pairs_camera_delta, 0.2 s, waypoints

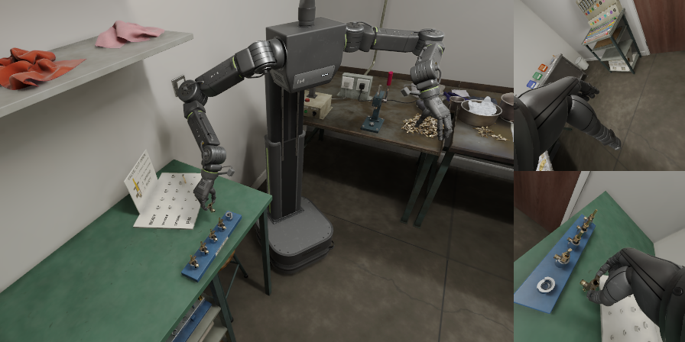R -183 131 1087, 11 72 69, -58 61 -54, 17, tips 12 19 104, 13 59 105, 6 37 55, -9 35 48, -18 35 44. L 611 -142 1000, 6 77 64, -44 -55 71, 81, tips 13 10 103, 18 -89 104, 3 -90 105, -11 -90 102, -24 -88 86. Base. Camera 880, -6 -77 -64

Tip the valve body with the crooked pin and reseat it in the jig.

R: position x=+41 y=-12 z=-6 rotation rx=-4.9 ry=-6.7 rz=-2.6 grip=-15 thumb thumb_x=+1 thumb_y=+8 thumb_z=-2 index index_x=+1 index_y=-7 index_z=-1 middle middle_x=+0 middle_y=+0 middle_z=+0 ring ring_x=+0 ring_y=+0 ring_z=+0 little little_x=+0 little_y=+0 little_z=+0 | L: position x=+0 y=+0 z=+0 rotation rx=-0.1 ry=+0.0 rz=+0.0 | base forward=+0 left=+0 turn_left=+0.0
